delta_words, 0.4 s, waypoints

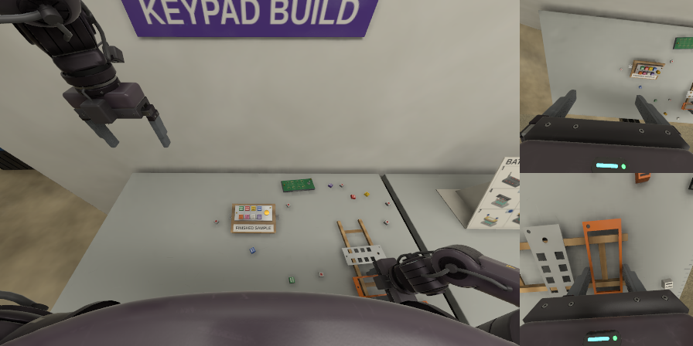R 377 670 65, 0 100 0, 9 0 -100, 57. L -275 262 302, 0 100 0, 100 0 0, 110. Base. Head 0 51. Camera 694, 0 78 62, 100 0 0

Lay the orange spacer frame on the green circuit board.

R left 21 up 32 away 36 tipaway 0 close 4 L near 1 B500500500
